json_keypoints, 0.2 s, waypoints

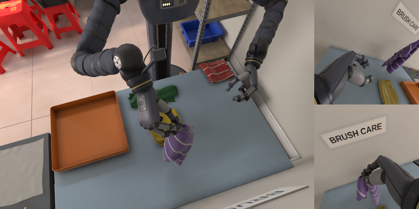R 678 -177 375, 39 64 -67, 86 -52 0, 0, tips 15 38 126, 24 50 126, 7 51 127, -10 43 56, -22 42 51. L 550 115 202, 17 -89 -43, -98 -18 0, 30, tips 15 -24 124, 24 -69 125, 6 -70 125, -10 -40 66, -22 -39 59. Base. Camera 829 -262 847, -44 10 -89, 28 96 -3
{"right": {"points": [631.4, -253.4, 455.2, 669.1, -172.0, 374.8, 686.3, -182.3, 374.9], "thumb": [14.9, 38.1, 125.5], "index": [24.1, 49.7, 125.6], "middle": [6.9, 50.9, 126.5], "ring": [-10.1, 42.7, 55.7], "little": [-21.9, 41.6, 51.0]}, "left": {"points": [530.2, 221.8, 252.6, 525.5, 110.6, 201.4, 574.6, 119.6, 201.7], "thumb": [15.0, -24.4, 124.3], "index": [23.6, -69.2, 125.3], "middle": [6.1, -69.5, 125.3], "ring": [-9.8, -40.5, 65.8], "little": [-21.7, -39.1, 59.2]}, "base": [0.0, 0.0, 0.000]}

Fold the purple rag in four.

{"right": {"points": [619.1, -223.7, 459.9, 650.0, -140.2, 378.8, 668.1, -148.8, 379.3], "thumb": [16.6, 56.5, 118.9], "index": [21.2, 41.2, 122.5], "middle": [5.3, 41.9, 121.9], "ring": [-10.6, 42.3, 56.0], "little": [-21.5, 41.6, 51.0]}, "left": {"points": [529.9, 221.8, 252.8, 525.1, 110.5, 201.6, 574.4, 119.5, 201.9], "thumb": [15.1, -24.2, 124.3], "index": [23.6, -69.3, 125.3], "middle": [6.0, -69.6, 125.2], "ring": [-9.8, -40.5, 65.4], "little": [-21.5, -39.1, 59.3]}}
